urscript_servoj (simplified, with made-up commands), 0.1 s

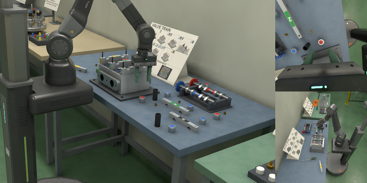R joints 26 34 108 1 39 79, 376 -226 114, 0 1 -100, -96 27 0, 46. Torso joints 545. Base. Camera -647 -1530 695, 57 74 -36, 81 -59 5
servoj([0.4565, 0.5875, 1.8789, 0.0123, 0.6739, 1.3785])
rq_move(148)
set_torso([0.545])
set_base([0.000, 0.000, 0.0000])

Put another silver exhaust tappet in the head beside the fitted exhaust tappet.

servoj([0.4755, 0.6543, 1.8866, 0.0020, 0.5966, 1.3772])
set_base([0.000, 0.000, -0.0003])
